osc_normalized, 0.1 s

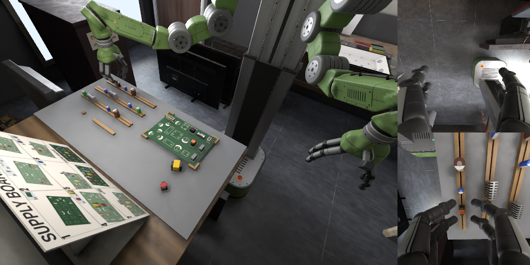R 437 -534 79, 0 1 -100, 100 0 0, 27, tips 19 -21 146, 18 22 147, -18 21 146, -18 -21 146. L 370 378 118, 0 0 -100, 0 -100 0, 126, tips 18 74 147, 18 -74 147, -18 -74 147, -18 74 147. Base. Camera 844 175 579, -56 -33 -76, -57 82 5

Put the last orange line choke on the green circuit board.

[-0.008, -0.063, -0.011, 0.000, 0.000, 0.000, 0.57, 0.000, 0.000, 0.000, 0.000, 0.000, 0.000, 0.000, 0.000, 0.000, 0.000, 0.000, 0.000, 0.000, -0.002, 0.001, 0.000, 0.000, 0.000, -1.00, 0.000, 0.000, 0.000, 0.000, 0.000, 0.000, 0.000, 0.000, 0.000, 0.000, 0.000, 0.000, 0.000, 0.000, 0.000]
